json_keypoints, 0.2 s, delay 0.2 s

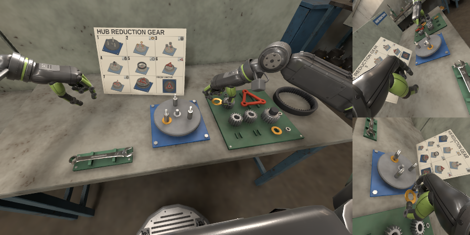R 459 -224 111, 2 0 -100, 56 83 1, 20, tips 17 23 106, 17 70 108, 7 45 65, -10 42 57, -21 41 52. L 481 224 172, 6 -16 -98, -35 92 -17, 17, tips 15 -24 124, 15 -69 125, 6 -44 75, -10 -40 66, -22 -39 60. Base. Head -9 50. Camera 98 -12 487, 63 -10 -77, -16 -99 0
{"right": {"points": [457.3, -224.5, 230.8, 447.9, -240.6, 110.6, 470.3, -207.7, 111.1], "thumb": [16.9, 22.6, 106.4], "index": [17.0, 70.1, 108.1], "middle": [6.5, 44.9, 64.8], "ring": [-10.2, 42.2, 57.4], "little": [-21.2, 40.9, 52.0]}, "left": {"points": [474.2, 243.3, 289.8, 475.0, 241.1, 168.4, 487.9, 206.8, 174.8], "thumb": [15.0, -24.3, 124.0], "index": [15.0, -69.1, 125.1], "middle": [6.3, -43.8, 74.5], "ring": [-10.1, -40.4, 66.5], "little": [-21.5, -39.0, 59.6]}, "base": [0.0, 0.0, 0.000], "head": [-0.157, 0.874]}

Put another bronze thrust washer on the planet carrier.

{"right": {"points": [519.1, -131.9, 243.2, 505.4, -135.0, 123.3, 519.5, -114.2, 123.8], "thumb": [16.9, 26.4, 105.3], "index": [17.8, 65.2, 106.6], "middle": [6.5, 45.0, 64.8], "ring": [-10.6, 42.7, 57.4], "little": [-20.8, 41.0, 52.0]}, "left": {"points": [474.3, 244.1, 290.0, 475.1, 241.8, 168.6, 488.0, 207.3, 175.1], "thumb": [15.2, -24.0, 124.0], "index": [15.4, -69.3, 124.9], "middle": [6.2, -43.9, 74.1], "little": [-20.8, -38.8, 59.4]}, "base": [-0.1, 0.1, 0.000]}
